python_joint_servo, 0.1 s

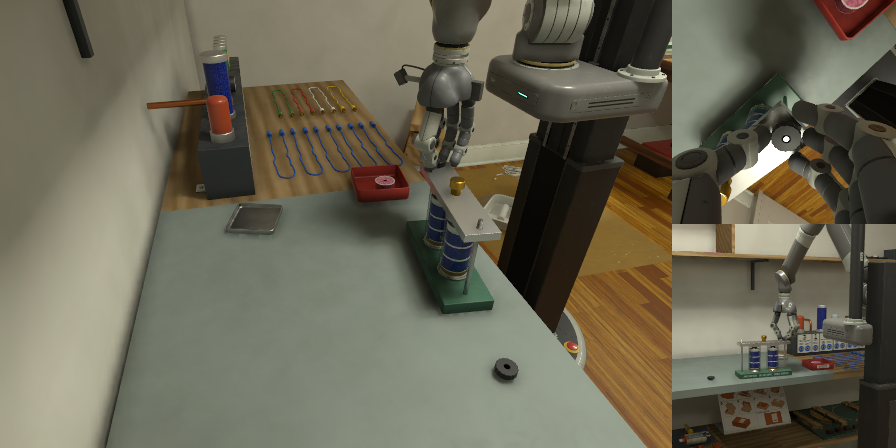R joints -72 22 -46 127 13 46 138, 415 208 189, 0 0 -100, -79 -62 0, 32, tips 0 -26 176, 30 16 176, 0 30 179, -30 17 176. Torso joints 870. Base. Camera 781 907 548, -19 -81 -56, -97 23 -1
arm.servo_j([-1.254, 0.383, -0.807, 2.222, 0.222, 0.808, 2.409])
arm.gripper.move(0.032)
arm.move_thumb(0.000, -0.026, 0.176)
arm.move_index(0.030, 0.016, 0.176)
arm.move_middle(0.000, 0.030, 0.179)
arm.move_ring(-0.030, 0.017, 0.176)
torso.move(0.870)
base.move(0.000, 0.000, 0.000)

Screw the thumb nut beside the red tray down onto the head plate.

arm.servo_j([-1.254, 0.383, -0.806, 2.223, 0.222, 0.807, 2.407])
arm.gripper.move(0.047)
arm.move_thumb(0.000, -0.035, 0.175)
arm.move_index(0.030, 0.029, 0.177)
arm.move_middle(0.000, 0.036, 0.178)
arm.move_ring(-0.030, 0.029, 0.177)
